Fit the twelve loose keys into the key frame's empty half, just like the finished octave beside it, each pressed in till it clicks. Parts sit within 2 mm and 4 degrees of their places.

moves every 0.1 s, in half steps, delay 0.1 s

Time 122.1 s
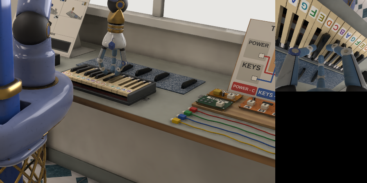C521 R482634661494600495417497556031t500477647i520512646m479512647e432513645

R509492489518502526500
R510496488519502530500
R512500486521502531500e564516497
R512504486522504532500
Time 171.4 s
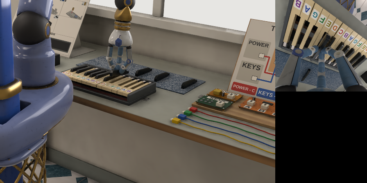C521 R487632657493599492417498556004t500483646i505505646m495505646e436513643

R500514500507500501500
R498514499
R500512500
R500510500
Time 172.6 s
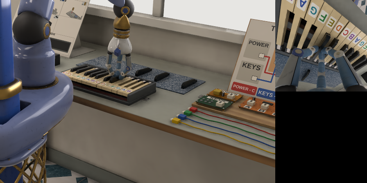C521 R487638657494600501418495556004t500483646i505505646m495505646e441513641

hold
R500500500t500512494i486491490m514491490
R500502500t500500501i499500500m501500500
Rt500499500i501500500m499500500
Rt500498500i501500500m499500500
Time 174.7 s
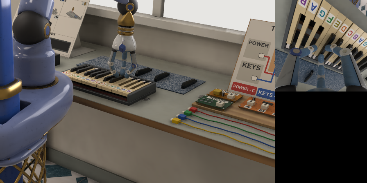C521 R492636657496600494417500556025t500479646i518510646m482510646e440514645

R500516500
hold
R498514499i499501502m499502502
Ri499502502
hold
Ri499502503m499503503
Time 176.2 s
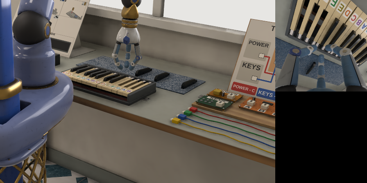C521 R496630669497600494418501557027t500478646i519511647m481511647e439517648

R541500599505502497500e522548545
R540504598505502497500e524552542
R537514598505502497500e530558542
R538524591505502497500e533562539
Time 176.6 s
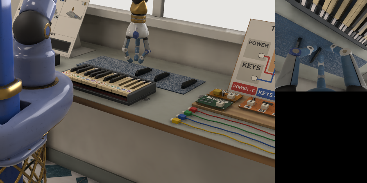C521 R505631690499600496418501558027t500478646i519511647m482511647e443528659

R529528567e526552528
R517526541504500498500e517536517
R508524518504500498500e509520508
R503522505e505510504
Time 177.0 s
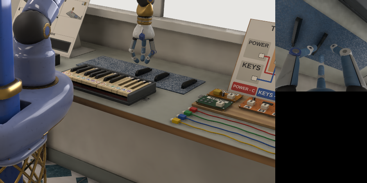C521 R512636705500600498419501558027t500478646i519511647m482511647e449540666

R500514500e500504503
R500508500
hold
hold
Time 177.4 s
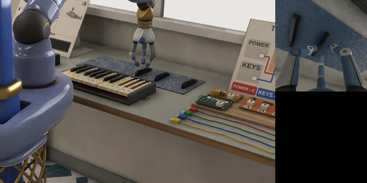C521 R512640706500600499419501559027t500478646i519511647m482511647e450542667

hold
R498504499502500501500
R498510496
R501514496
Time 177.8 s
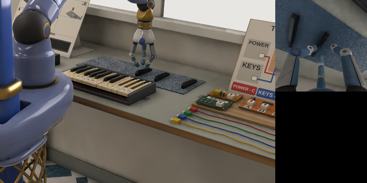C521 R512640706500600499419500559027t500478646i519511647m482511647e450542667

R501518498503500500500
R500518500
R500516500500500500500
R500512500
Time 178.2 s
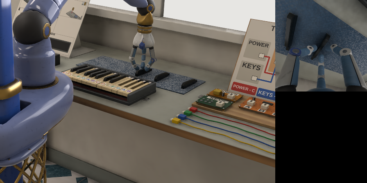C521 R512644705500600501419499558027t500478646i519511647m482511647e451542667

R500508500
hold
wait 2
Rt500504500i495497500m504497500
hold
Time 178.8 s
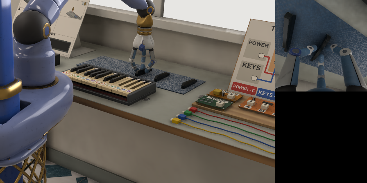C521 R512646706500600500419500558027t500478646i519511647m482511647e451544667

Rt500504500i495497500m505497500
Rt500504500i495497500m505497500
Rt500505500i495497500m505497500
Rt500499500i495497499m501499499
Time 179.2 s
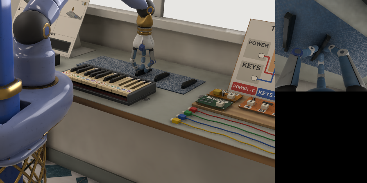C521 R512646706500600500419500558017t500483647i513508647m486508647e451544667

Ri494496499m500500499
Ri494496499
Ri495496499
Rt500502500i498498499m501499500
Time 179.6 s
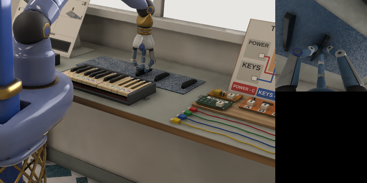C521 R512646706500600500419500558013t500481647i509506648m488507646e451543667

Rt500511496i488492492m511493494
Rt500519490i479487483m521488486
Rt500524486i473483476m526485480
Ri476483478m523486482
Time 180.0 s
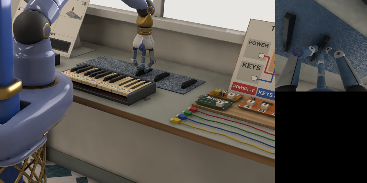C521 R512646706500600500419500558006t500483647i504505646m492505644e451544667

R500494500i476483478
R500486500
R500474500
R498462499
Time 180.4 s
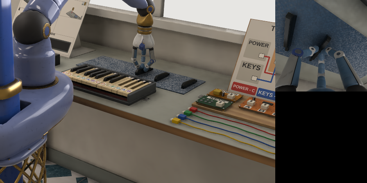C521 R512644706500600500419500558005t500484646i504505645m493505644e451543667

R498454493
R496454480
R489458461497500500500
R483458437495500503500e475454473
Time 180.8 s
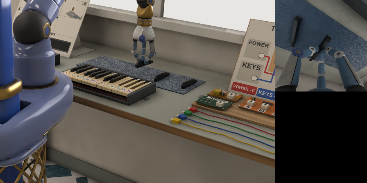C521 R511635704500600501419500558005t500484646i504505645m493505644e449537664

R477464419495498503500e474450469
R475480413495498503500
R475492413493498505500
R475498413492498503500
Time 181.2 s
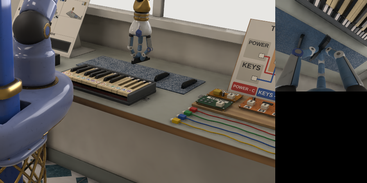C521 R506628688498600498418500558005t500484646i504506645m493505644e444526657

R474500411492498503500
R474500411e486470467
R476502411495498503500
R475504413492498503500
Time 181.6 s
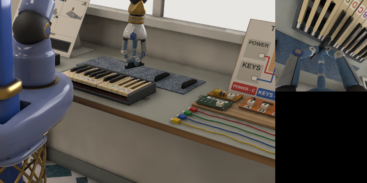C521 R501628671496600494418500557005t500484646i504506645m493505644e441517648

R480504428
R486504451496500502500
R494506474
R498510490
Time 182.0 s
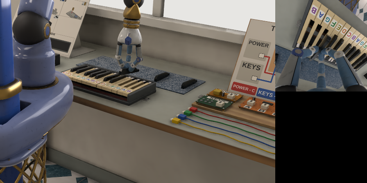C521 R496629653495599491417501556005t500484646i504506645m493505644e440513642

R498510499
R500506500499500502500
R500502500
hold
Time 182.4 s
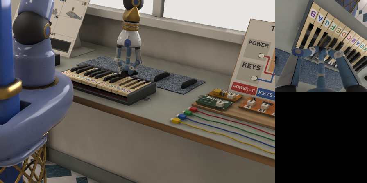C521 R495631652494599490417501556005t500484646i504506645m493505644e441513643

hold
R500500500
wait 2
R500506497505496504500
R500510497509492508500
R501514496508492507500
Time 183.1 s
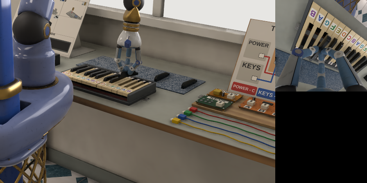C521 R495631652493599491417499555005t500484646i504506645m493505644e442513642

R500516497505494504500
R500514500
R500512500
R500510500
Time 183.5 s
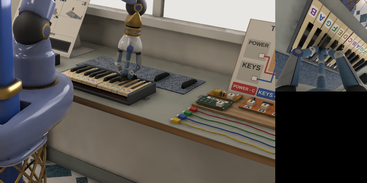C521 R495634651490599495414494551005t500484646i504506645m493505644e446514642

R500508500
R500506500504500498500
R500506500505500497500
R501504498505500497500e498498499
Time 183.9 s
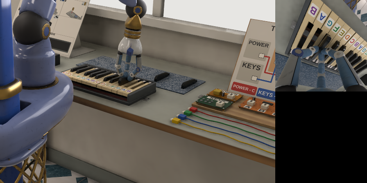C521 R495637652490599496414494551005t500484646i504506645m493505644e447515642

R500504497504500498500
hold
R500500500501500498500
hold
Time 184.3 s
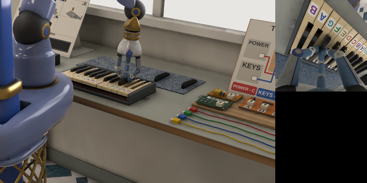C521 R495637651492600499414493551005t500484646i504506645m493505644e447515642

hold
R500500500t500517492i481486485m517489488
R500502500t500506498i493495496m506496497
Rt500499500i501500500m499500500
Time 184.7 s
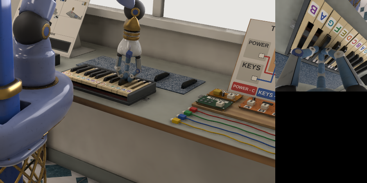C521 R495638651492600499414494551005t500484646i504506645m493505644e446514642

Ri501501500m499501500
Rt500499499i501501499m499501499
Rt500498499i502501499m498501499
R500496500t500496500i503501500m497501500
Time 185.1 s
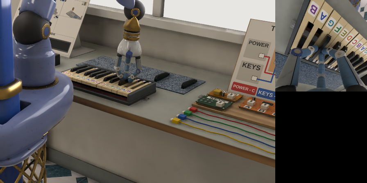C521 R495638651492600499414494551010t500481646i506507646m491507644e447515642

R500492500i503501500
R500484500498502499500t500498500i505502500m496502501
R503478500497502497500t500501501i509503501m495502502
R510478501494504498500t500502500i508502501m495502502
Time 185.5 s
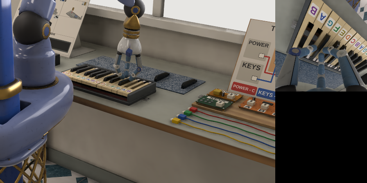C521 R495635651493600498415495552017t500478646i510509645m488508645e445514641

R518486500491508495500i506501501
R521494500492506493500m498501501
R518500500495504496500m498501500
R508508499i501500500
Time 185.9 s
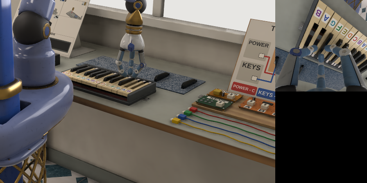C521 R499633651496600494417500555023t500480646i517510646m484510646e444514642

R500512500
R499514502
R500516500
R500514500
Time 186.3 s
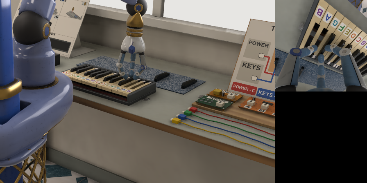C521 R500636651496600493417501556025t500480646i517510646m482510646e445516644

R497514500m500500501
hold
R498514499i501501502
hold
Ri500502502
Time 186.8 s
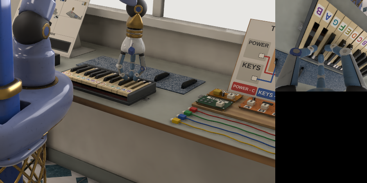C521 R500636652496600494417500556024t500480646i518509645m483509645e446516645

Rm499502502
hold
R500510500t500499501i502503503m498503503
R498492499
R500472500498500499500i502504502
R506470511i501501500m499501500
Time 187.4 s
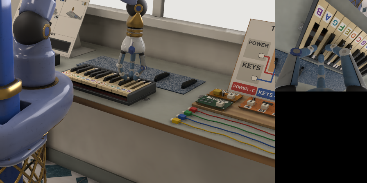C521 R500635651496600493417500556027t500479647i519511648m481511648e445516644

R519482524i500499499m500499499e497506513
R535492548501500498500e509522529
R549492569504500498500m500499499e518532534
R557494578504500498500
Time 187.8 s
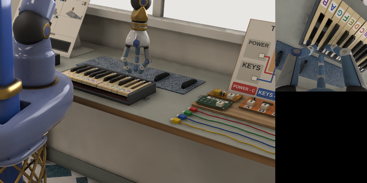C521 R505631659497600494417501556027t500479647i519511647m481511647e444517646

R560498583505498497500i500500499
R560502583
R560504583505500497500
R559514582505500497500
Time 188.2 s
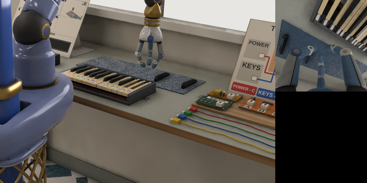C521 R517630675498600496417501555027t500479647i519511646m481511647e452527654

R554522575505500497500e539564531
R541526557505500497500e530554523
R525526535
R514524515
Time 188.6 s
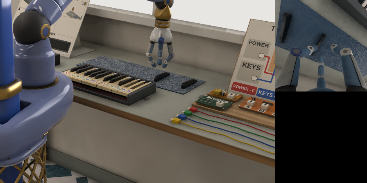C521 R529635691500600498417501555027t500479647i519511646m481511647e460540660

R505522504
R500516500
R500508500
hold
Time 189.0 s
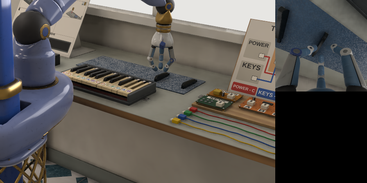C521 R530639693500600499417501555027t500479647i519511646m481511647e462543661

hold
hold
R501504498501500498500
R503510500503500500500
R503514500
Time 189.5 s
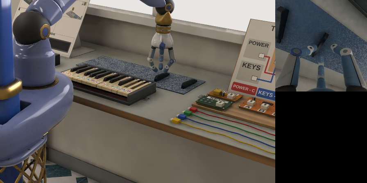C521 R530640692501600499417501555027t500479647i519511646m481511647e462543661

R501518498
R500518500500498500500
R500516500
R500512500
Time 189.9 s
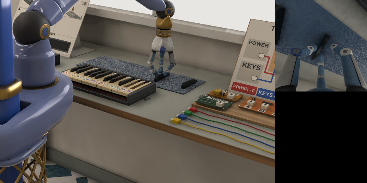C521 R530644692500600500416500555027t500479647i519511646m481511647e464545662

R500508500
R500504500
hold
hold
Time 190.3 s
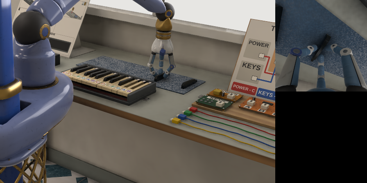C521 R530646692500600500416500555027t500479647i519511646m481511647e464546662

hold
Rt500506499i496498500m505498500
hold
Rt500506500m505497500
Rt500504500i496498500m505497500
Rt500499500i496497500m500499500
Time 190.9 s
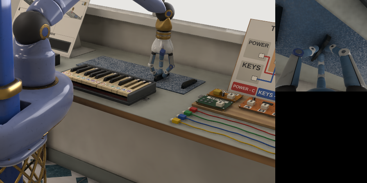C521 R530646692500600500416500555018t500484647i516509647m485509647e464546662

Ri496497500
Ri495497500
Ri495497500
Ri495496500
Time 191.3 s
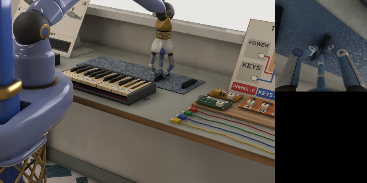C521 R530646692500600500416500555017t500482647i512508647m485508647e464546662

Ri494496499
Ri494495499
Rt500505498i493495496m507497497
Rt500514493i483489487m517490490
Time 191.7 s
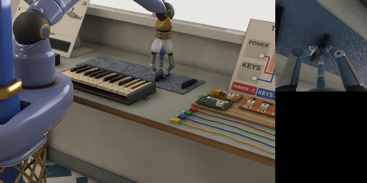C521 R530646692500600500416500555014t500482647i508506648m485508647e464546662

Rt500522488i474484478m526485482
R500494500t500524486i475483477m523486482
R500486500t500523487i476483479
R500474500
